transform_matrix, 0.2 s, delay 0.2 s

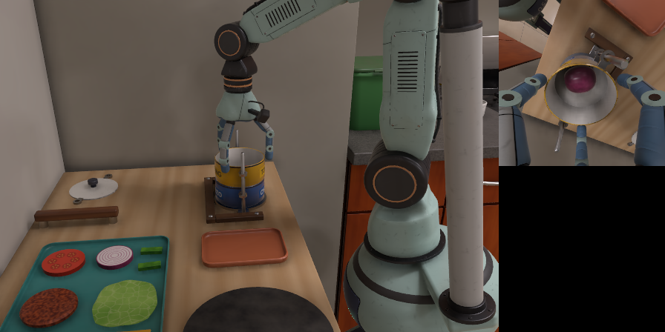R 286 -103 109, 1 0 -100, 99 13 1, 117, tips 0 -66 147, 58 33 146, -57 33 147. Base. Camera 230 860 510, 3 -91 -40, -100 -3 -1
matrix: -0.133 0.991 0.007 0.286 0.991 0.133 0.001 -0.103 0.000 0.007 -1.000 0.109; gripper: 0.117; thumb: 0.000 -0.066 0.147; index: 0.058 0.033 0.146; middle: -0.057 0.033 0.147
base: 0.000 0.000 0.000

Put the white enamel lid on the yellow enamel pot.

matrix: -0.066 0.958 0.279 0.334 0.994 0.087 -0.063 -0.108 -0.084 0.274 -0.958 0.161; gripper: 0.093; thumb: 0.000 -0.054 0.147; index: 0.046 0.027 0.146; middle: -0.046 0.026 0.146
